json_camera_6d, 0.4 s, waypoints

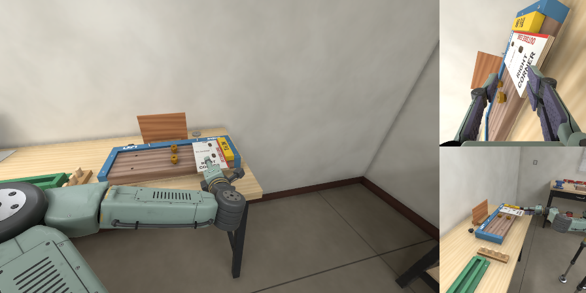R -33 72 622, -21 -29 93, 37 86 35, 46. Base. Camera 492, 0 -86 -52
{"arm": {"position": [-0.033, 0.072, 0.622], "rotation": [0.905, -0.418, 0.079, 0.369, 0.862, 0.348], "gripper": 0.046}, "base": [0.000, 0.000, 0.000]}

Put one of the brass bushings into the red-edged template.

{"arm": {"position": [-0.064, 0.046, 0.621], "rotation": [0.713, -0.695, 0.095, 0.674, 0.716, 0.181], "gripper": 0.046}, "base": [0.000, 0.000, 0.000]}
